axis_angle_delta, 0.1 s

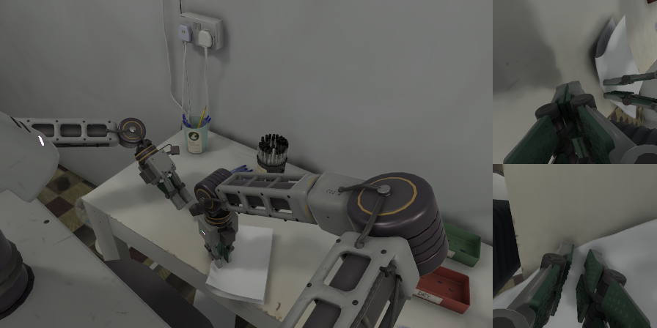R 428 92 19, 1 -1 -100, 97 -23 1, 16. L 467 268 71, 7 -73 -68, 7 -68 73, 0. Camera 30 -288 770, 61 47 -63, 63 -77 4

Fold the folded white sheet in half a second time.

right position: 0.3 0.8 -0.5; rotation: 0.04 -0.03 -1.00 9.4; gripper: 1.6
left position: 0.0 0.0 0.0
